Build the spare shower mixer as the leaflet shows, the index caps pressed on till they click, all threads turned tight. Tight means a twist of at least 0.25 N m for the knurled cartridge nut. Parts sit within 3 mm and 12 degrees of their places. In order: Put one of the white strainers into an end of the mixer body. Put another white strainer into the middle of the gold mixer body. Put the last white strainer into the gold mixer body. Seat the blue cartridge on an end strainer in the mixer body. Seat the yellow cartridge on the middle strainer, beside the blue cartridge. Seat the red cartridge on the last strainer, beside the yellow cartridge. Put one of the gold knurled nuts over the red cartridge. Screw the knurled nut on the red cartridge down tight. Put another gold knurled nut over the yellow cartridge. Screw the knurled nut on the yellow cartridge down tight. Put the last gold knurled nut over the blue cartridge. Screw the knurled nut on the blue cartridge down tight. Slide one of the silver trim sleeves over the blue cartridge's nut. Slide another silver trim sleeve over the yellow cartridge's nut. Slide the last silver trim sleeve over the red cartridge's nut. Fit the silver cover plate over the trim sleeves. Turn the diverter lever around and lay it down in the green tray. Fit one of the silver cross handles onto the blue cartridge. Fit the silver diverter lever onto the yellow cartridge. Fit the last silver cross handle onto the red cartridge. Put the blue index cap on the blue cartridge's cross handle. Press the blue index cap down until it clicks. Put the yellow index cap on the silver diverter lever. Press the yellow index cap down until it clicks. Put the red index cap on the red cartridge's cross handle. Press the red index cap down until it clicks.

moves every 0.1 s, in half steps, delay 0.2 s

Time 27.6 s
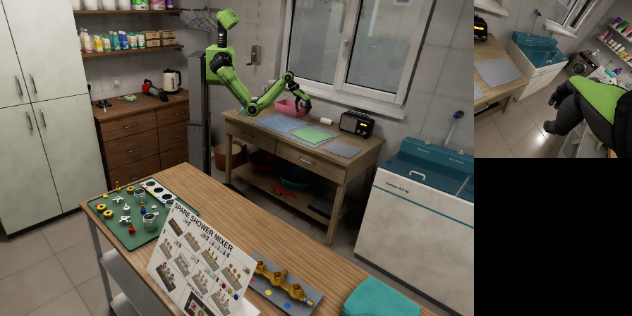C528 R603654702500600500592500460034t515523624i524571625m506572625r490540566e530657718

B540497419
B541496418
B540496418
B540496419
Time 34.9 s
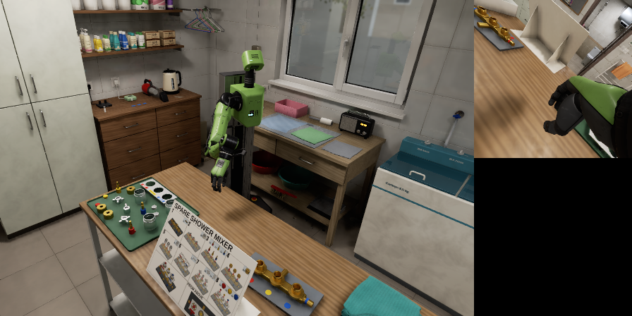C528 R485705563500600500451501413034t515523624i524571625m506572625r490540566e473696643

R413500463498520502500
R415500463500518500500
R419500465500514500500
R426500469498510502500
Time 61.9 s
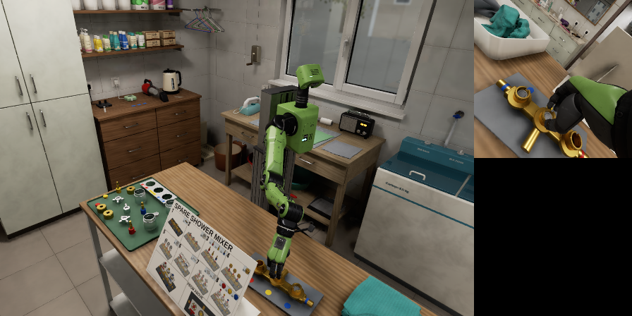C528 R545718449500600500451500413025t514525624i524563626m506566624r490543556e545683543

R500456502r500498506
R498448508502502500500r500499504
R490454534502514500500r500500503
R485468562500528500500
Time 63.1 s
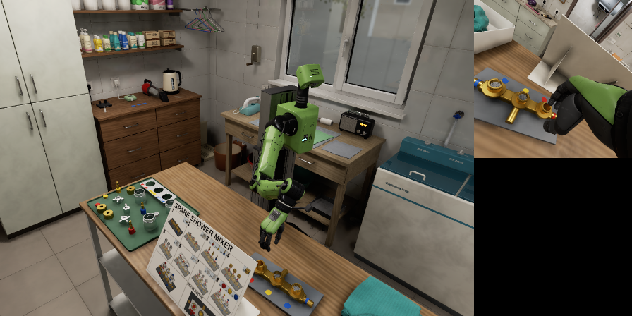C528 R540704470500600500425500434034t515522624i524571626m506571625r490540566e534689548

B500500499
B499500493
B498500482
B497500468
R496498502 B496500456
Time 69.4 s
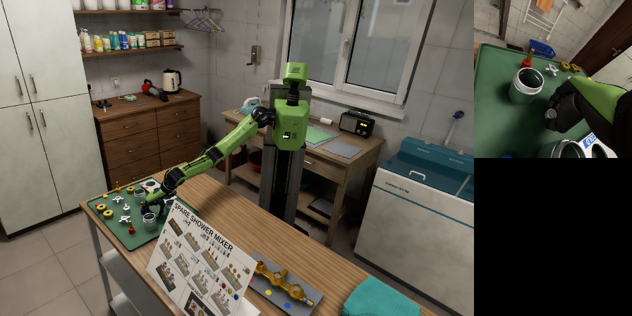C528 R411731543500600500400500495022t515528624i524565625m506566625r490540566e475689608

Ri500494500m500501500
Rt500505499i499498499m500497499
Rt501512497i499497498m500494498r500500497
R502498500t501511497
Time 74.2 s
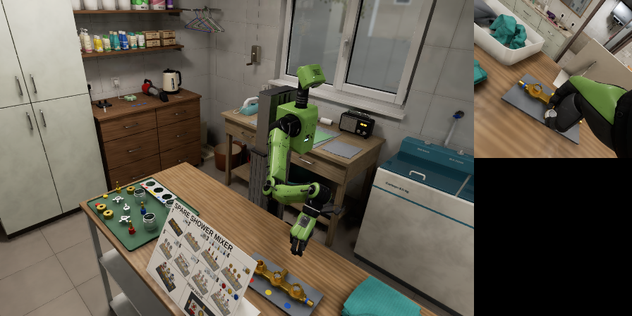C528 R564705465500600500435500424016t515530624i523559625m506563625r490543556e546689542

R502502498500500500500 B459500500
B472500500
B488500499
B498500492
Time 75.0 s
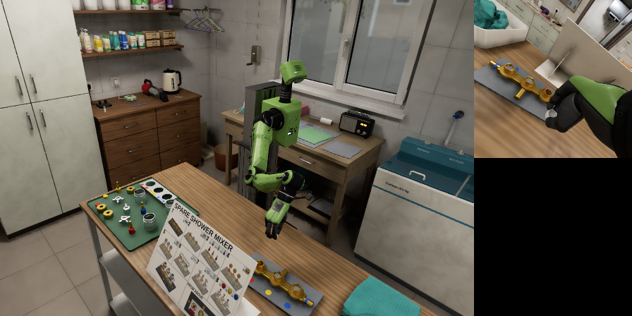C528 R544705484500600500434500425016t514530624i523559625m506563626r490543556e527689561

R504500500
hold
hold
Rt501514496m500491496
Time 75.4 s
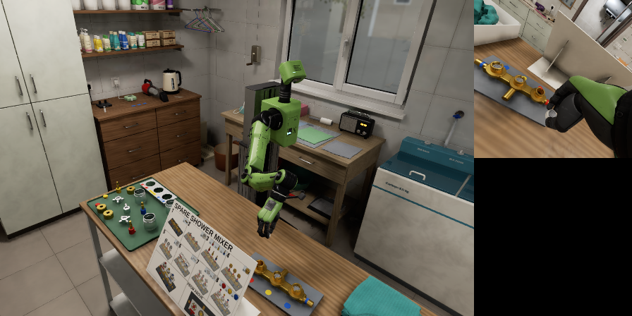C528 R538704485500600500432500427016t514530624i523559625m506563626r490543556e524689562

hold
hold
R496500484500496500500
R490500466500492500500
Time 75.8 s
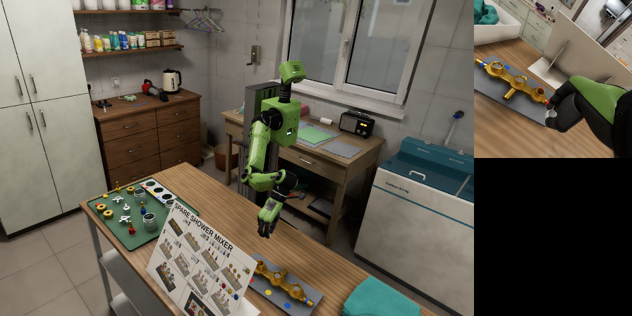C528 R538704485500600500432500427016t514530624i523559625m506563625r490543556e524689562

R483500450500488500500
R481500440500484500500
R479498434500482500500
R479498436498480500500
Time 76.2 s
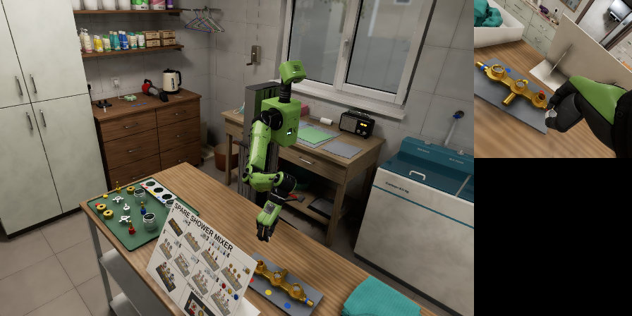C528 R536704478500600500436500423016t514530624i523559625m506563625r490543556e526686560

R483500446498480500500
R487500458498484500500
R494498476498490500500
hold
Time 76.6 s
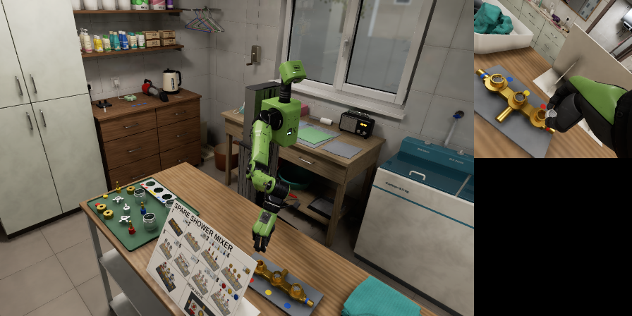C528 R532705465500600501447501415016t514530624i523559625m506563625r490543556e530677555

hold
hold
R498518500498502500500
R496536498
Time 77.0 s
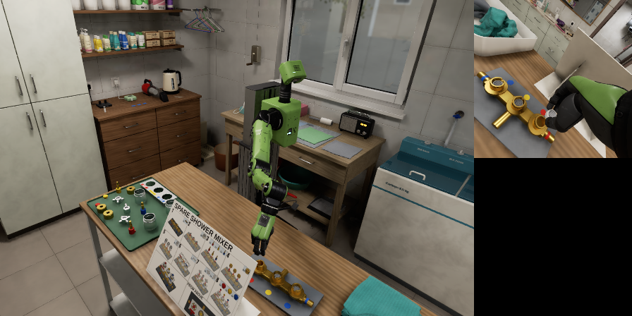C528 R531704462500600500451500413016t514530624i523559625m506563625r490543556e531674554

R498546498500502500500
R498546500
R500534500500502500500
R500520500
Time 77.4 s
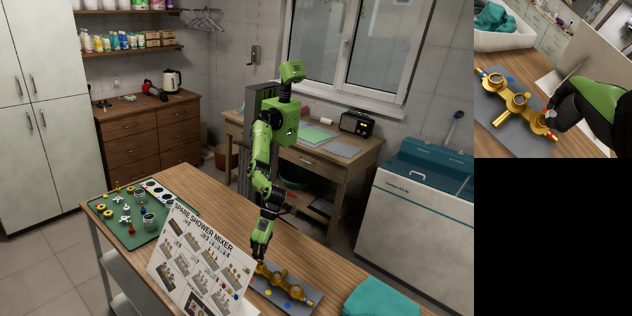C528 R531711462500600500450500413016t514530624i523559625m506563625r490543556e531677555

hold
R502504502
R502500500
R500500500
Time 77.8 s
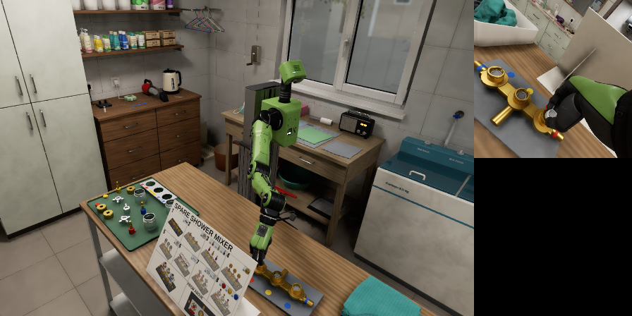C528 R530716462500600500449500414016t514530624i523559625m506563625r490543556e531678556

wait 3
R500500500
R500502500
R500506500
R500506500
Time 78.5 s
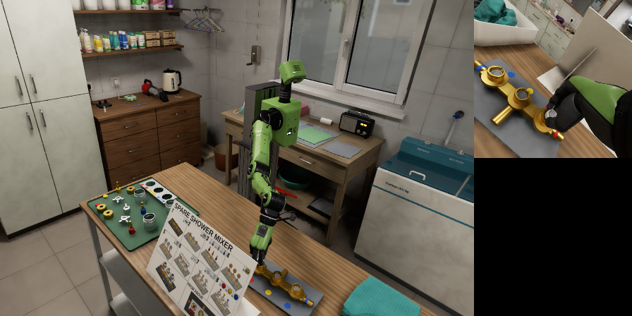C528 R530716462500600500449500414016t514530624i523559625m506563625r490543556e531679556

R502506500
R502506500
hold
hold
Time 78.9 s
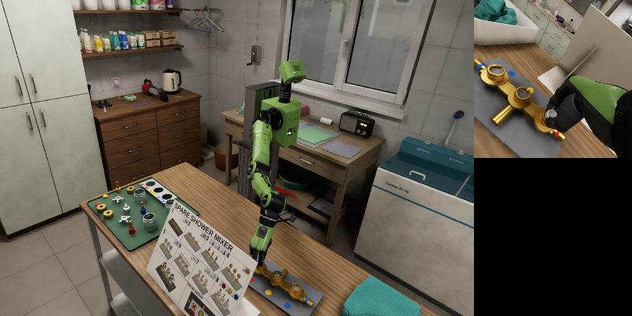C528 R530718462500600500449500414016t514530624i523559625m506563625r490543556e531679556

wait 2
Rt501507498i500498499m500496498
R500500500t500499500i500499500m500499500
R500498500t500498500i500502500m500501500
Rt500498500i500503500m500503500
Rt500497500i500504500m500504500
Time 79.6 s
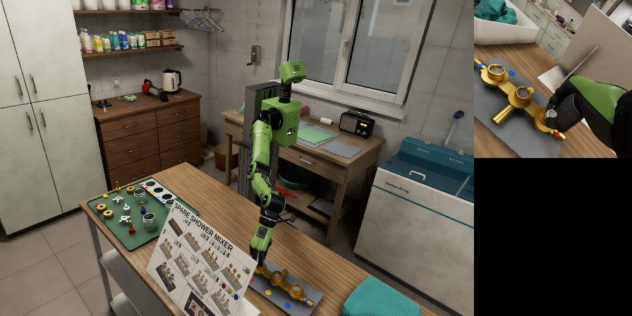C528 R530718462500600500449500414018t515529624i524560625m506563625r490543556e531679556

R500494500t500493500i500510500m500508500r500499502
R500482500t500495500m500506500r500498506
R500468500t500499500i500505500m500502500r500497507
R502450502t500498500i500505500m501503500r500498506
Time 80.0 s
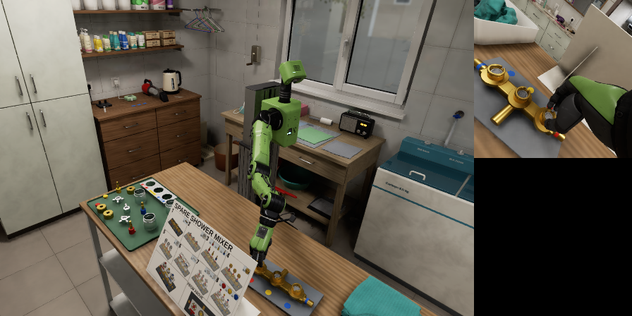C528 R530717462500600500449500414026t514525624i524565626m506567625r490543556e531679556

R504438508i500503500r500499505
R513442536500510500500r500500503
R523456566500522500500m500501500
R529478582502524500500t501499500
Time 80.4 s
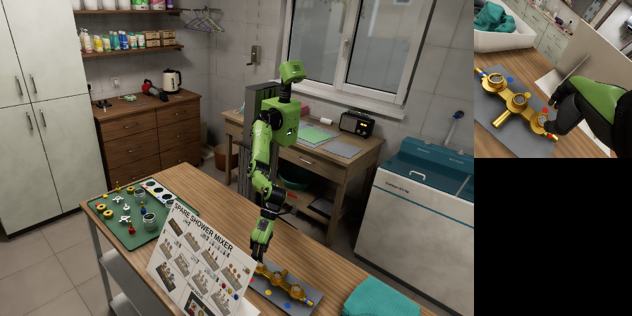C528 R531708462500600500449500414036t514522624i524572626m506572625r490540564e530676555

R529494582502522500500
R525502568502518500500
R517502552502512500500
R510502528502506500500
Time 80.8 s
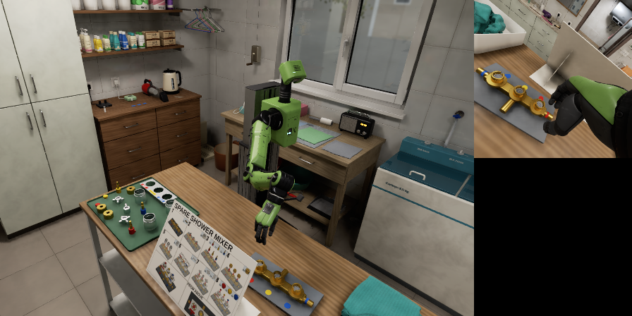C528 R536701478500600499436499423038t515520624i524573626m506573625r490540566e526685559

hold
hold
hold
hold
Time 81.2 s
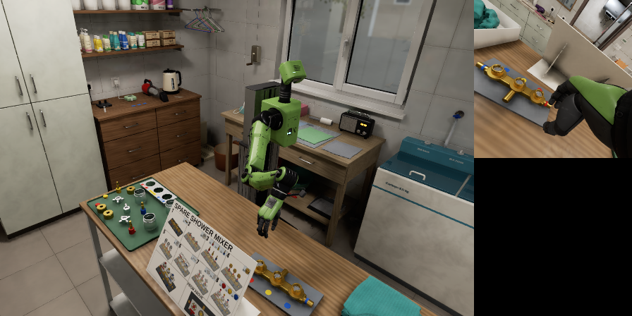C528 R538702484500600499432499427038t515520624i524573626m506573625r490540566e525688561

hold
B500500497
B499500487
B498500473
R496500502 B498500459
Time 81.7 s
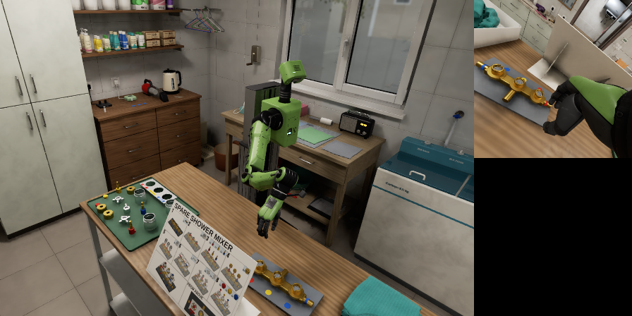C528 R538702484500600500432500427038t515520624i524573626m506573625r490540566e525688561

B497500448
R498500500 B496500439
B496500432
R498498502 B496500427
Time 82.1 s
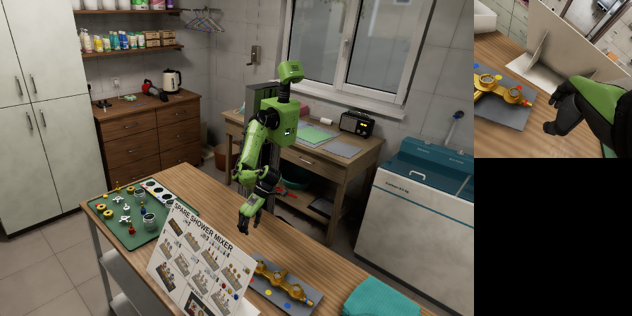C528 R516702489500600500424500435038t515520624i524573626m506573625r490540566e511688567

B496500425
B496500426
B496500429
B496500435
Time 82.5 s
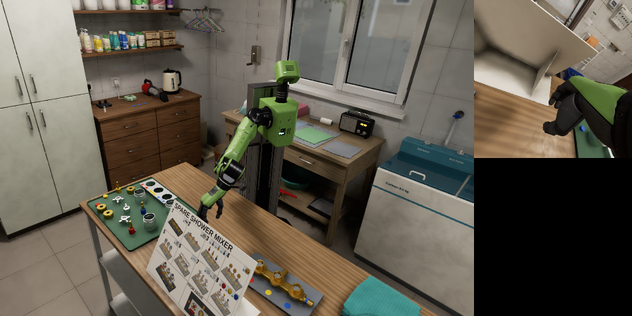C528 R476702504500600500412500453038t515520624i524573626m506573625r490540566e488688581

B496500445
B497500455
R502500500 B498500468
R504500498 B499500481
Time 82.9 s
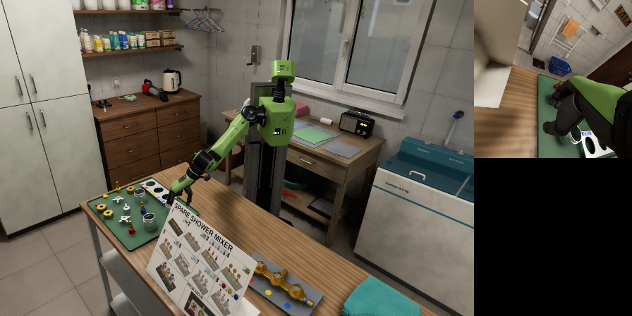C528 R443702525500600500404500471038t515520624i524573626m506573625r490540566e470688599

hold
hold
R502500500
hold
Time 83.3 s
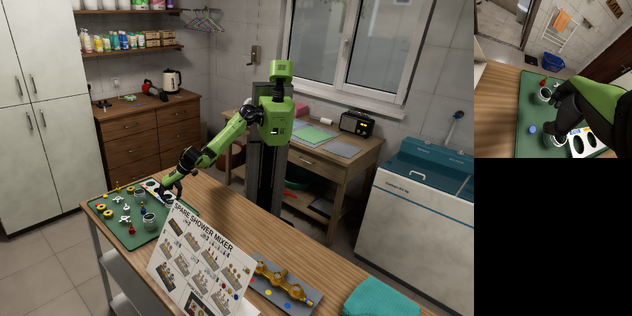C528 R434702534500600500403500477038t515520624i524573626m506573625r490540566e465688605

hold
R480500506500508500500
R460500515500516500500
R440498521500522500500
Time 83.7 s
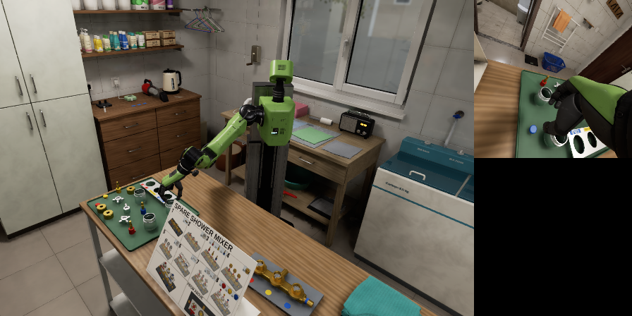C528 R434702533500600500403500477038t515520624i524573626m506573625r490540566e466688605

R424498527500526500500
R412498531500526500500
R405500535500524500500
R409500535500520502500
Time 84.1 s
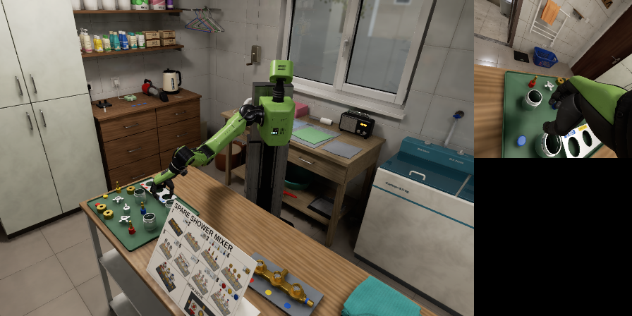C528 R422702537500600500400500492038t515520624i524573626m506573625r490540566e462684606

R418500531500514502500
R434498525500508502500
R452498519
R474500510
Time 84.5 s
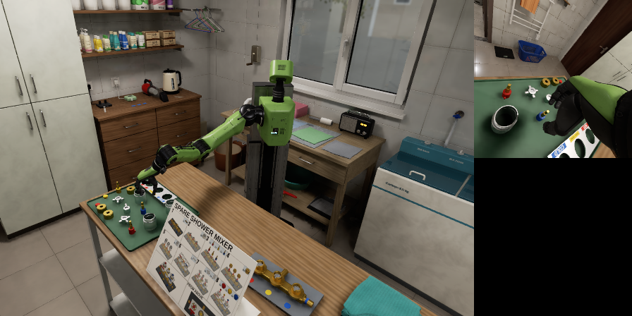C528 R402702544500600500400500507038t515520624i524573626m506573625r490540566e456677607

hold
hold
hold
hold
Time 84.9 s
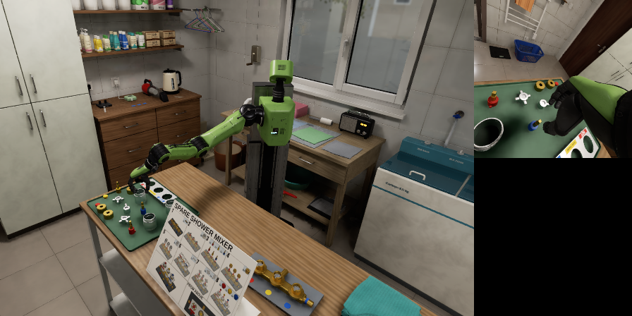C528 R396702547500600500400500508038t515520624i524573626m506573625r490540566e455674608

R500516500500504500500
R498534500
R498554500500504500500
R500564500500506500500
R500572500
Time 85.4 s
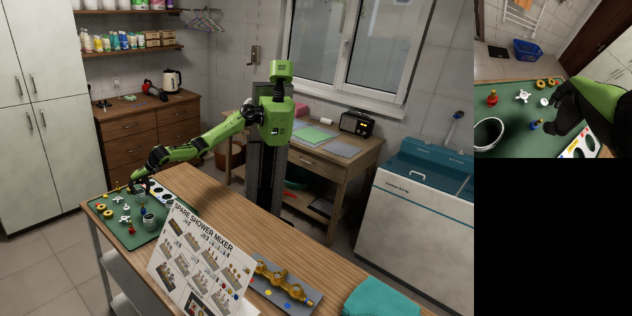C528 R395705547500600500400500510038t515520624i524573626m506573625r490540566e455675608

R502572500
R502562500
R500548500
R500530500
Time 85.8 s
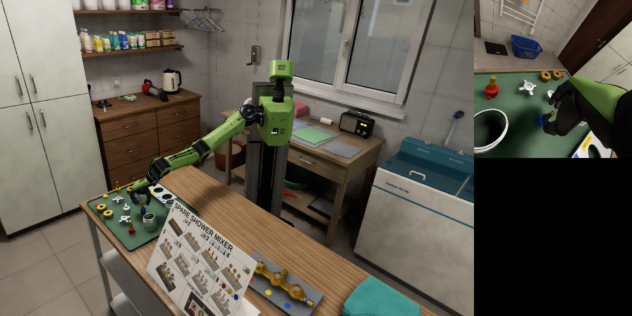C528 R395721547500600500401500512038t515520624i524573626m506573625r490540566e457680609

R500516498500498500500
R500506498
R500502500
hold
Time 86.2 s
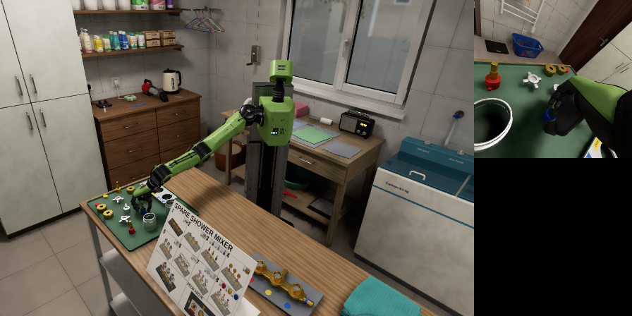C528 R395728547500600500401500512038t515520624i524573626m506573625r490540566e458682609

R500500500
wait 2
Rt500505500i500495500m500495500
hold
Ri500494500m500495500
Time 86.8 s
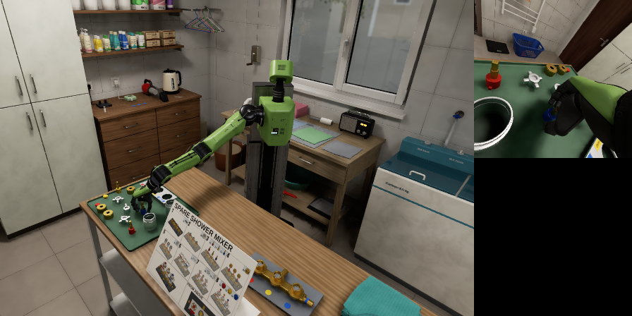C528 R395729547500600500401500511038t515520624i524573626m506573625r490540566e458682609

Rt500504500i500494500m500495500
Rt500504500i500494500m500495500
Ri500494500m500495500
Rt500504500i500494500m500495500
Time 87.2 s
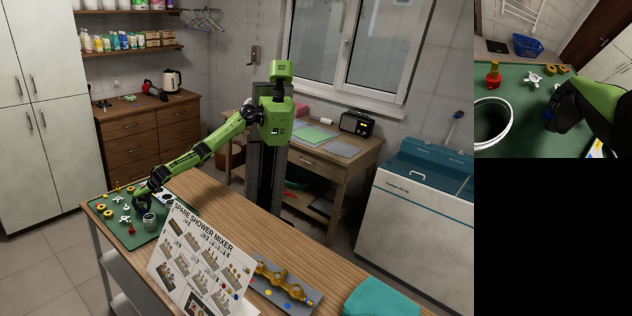C528 R395729547500600500401500511025t515526624i524565626m506567625r490540566e458682609

Rt500504500i500494500m500497500
Rt499500500m500500499
Rt500508498i499496498m500496498
Rt501516495i499494497m500493497r500500497
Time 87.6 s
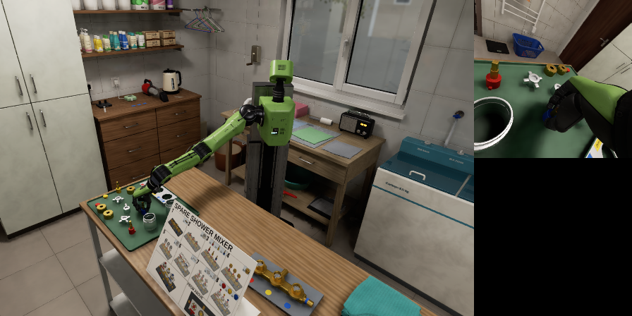C528 R395728547500600500401500511019t515528625i524560626m506563626r490540566e458682609

hold
R502492500t502515496i499493498m499493498
R502480500500502500500m499492497r500500497
R500462500t502515496
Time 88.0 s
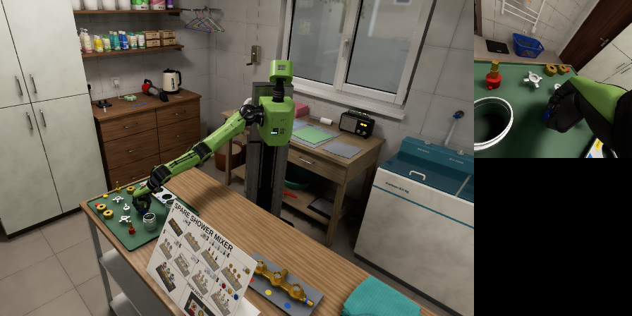C528 R395728547500600500401500511017t515529624i524559625m507563625r490540563e458682609

R500448500r500500497
R500432500i498492497m500492497r500501497
R502418500500498500500t502516495
R512414494500492500500m500491497r500501497
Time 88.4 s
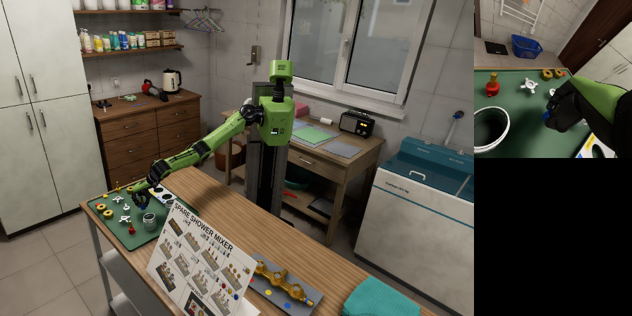C528 R395720547500600500401500512017t515529624i524559626m506562625r490540560e457680609

R532426480500484500500t502517495r500501498
R551452463500478500500
R565480449500472500500
R573496443500468498500r500502499
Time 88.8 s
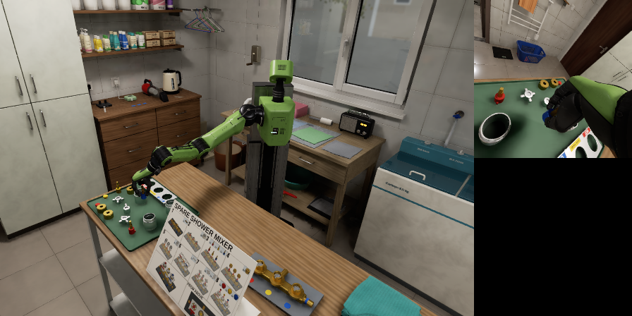C528 R400703544500600500400500504016t516529624i524559625m507562626r490542557e456676608

R575500443500466498500m499491496
R571498445500468500500
R565498449500470500500t502518494i498491497
R555498457500474500500
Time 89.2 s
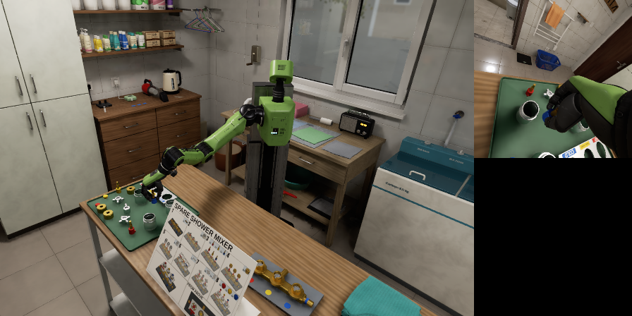C528 R415702532500600500402500480016t516529624i524559625m506562625r490544556e461679603

R544500465500478500500
R530500476500486500500
hold
hold
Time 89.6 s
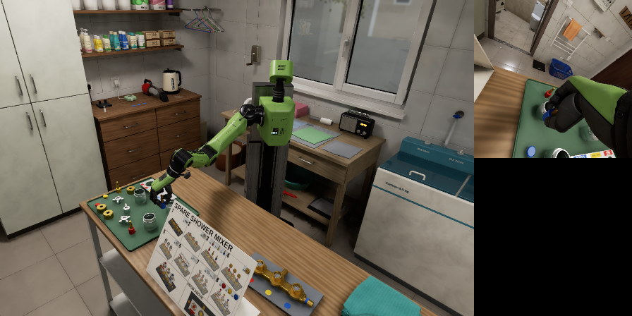C528 R426702524500600500407500463015t516530624i523558625m506562625r490544556e466682600

hold
R500498500500500500500t500517495i499492497 B499500503
B497500512
B494500525
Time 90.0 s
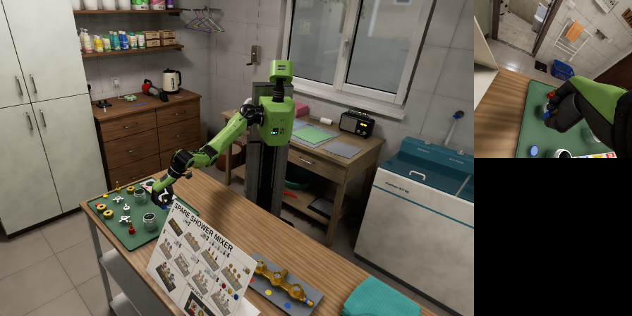C528 R427702523500600500408500462015t516530624i523558625m506562625r490544556e467682599

R504498500 B491500539
B488499551
R504500498 B485499561
B483499567
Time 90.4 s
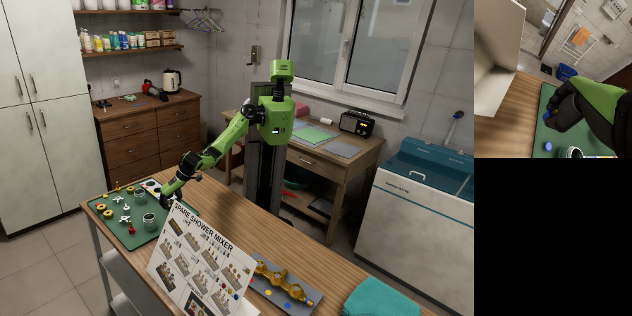C528 R441702515500600500411500454015t516530624i524558625m506562625r490544556e473682595

B482499571
R502498502500500500500 B481499575
B481499575
B482499573
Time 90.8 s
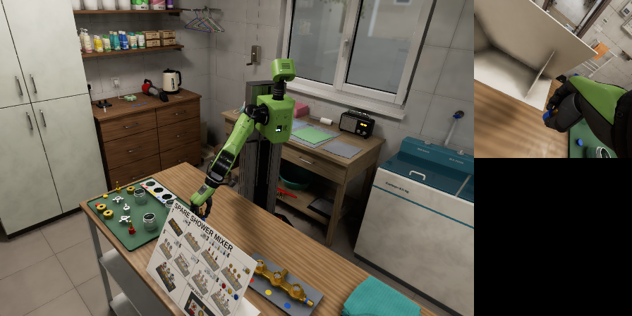C528 R476702502500600500423500437015t516530624i524558625m506562625r490544556e490682587

B484499567
B485499560
B488499550
R498500500 B491499539
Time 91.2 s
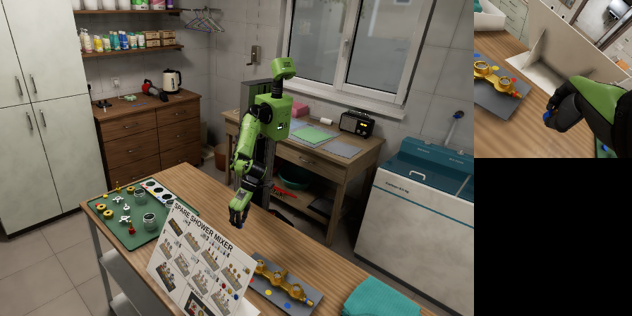C528 R514702496500600500438500422015t516530624i524558625m506562625r490544556e510682582

R498500498 B494500526
R498500498 B497500512
R496498498 B503500501
B514500493
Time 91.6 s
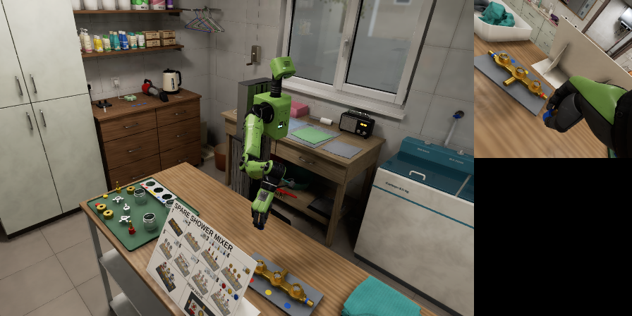C528 R533702496500600500447500416015t516530624i524558625m506562625r490544556e522682581

B527499486
B540499481
B549499478
R502502498500500500500 B557499474
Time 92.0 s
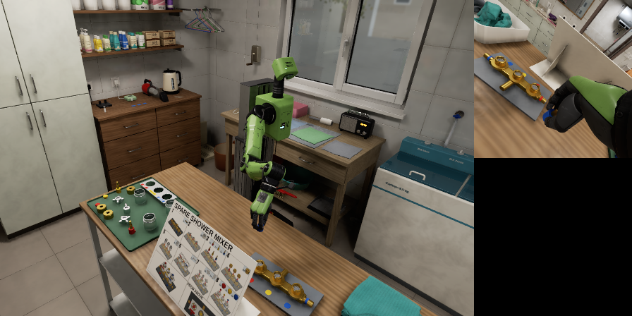C528 R531701491500600500444500417015t516530624i524558625m506562625r490544556e523682577

B561498470
R498500500t499517495i498494498m500490496 B564498468
B563498470
B559498473
